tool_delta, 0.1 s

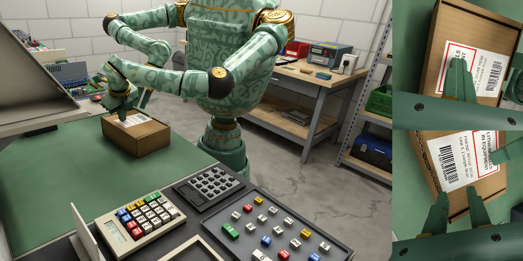R -191 399 929, -34 87 -35, -60 -49 -63, 26. L -234 413 843, -10 91 40, 66 -24 71, 0. Base. Camera 504, 3 47 88, 100 -5 0

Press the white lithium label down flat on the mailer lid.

R452507500508500500500 L499529501500500500500 B500500500
